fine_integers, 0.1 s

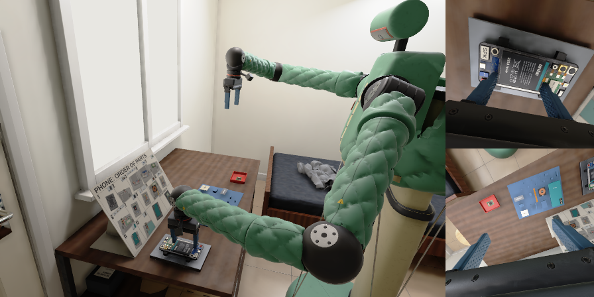R 681 81 504, 0 0 -100, 0 100 0, 110. L 658 526 44, 1 -8 -100, 99 15 0, 76. Camera 262 1160 720, 36 -86 -36, -91 -41 6
68081,8131,50406,3,-31396,35,11000,65828,52576,4377,20106,23304,-901,7591

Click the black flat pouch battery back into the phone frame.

68109,8115,50393,0,-31386,43,11000,65850,52615,4482,20108,23297,-900,8590
